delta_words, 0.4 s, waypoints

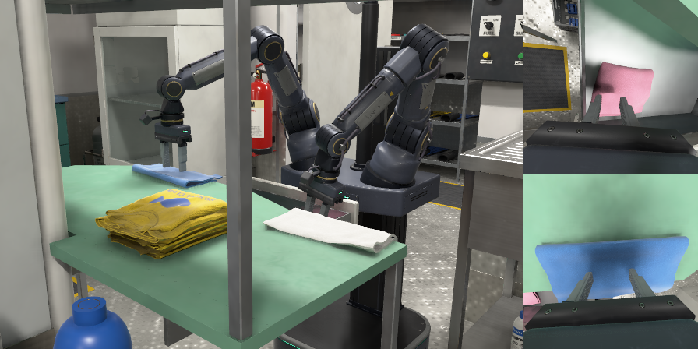R -255 373 1520, 0 100 0, -74 0 68, 66. L 135 472 1322, -17 97 15, -72 -22 66, 32. Base. Camera 1267, 0 26 97, 100 0 0

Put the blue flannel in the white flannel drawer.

R right 0 L right 17 up 81 near 24 tipnear 3 tipright 3 open 18 B500500500
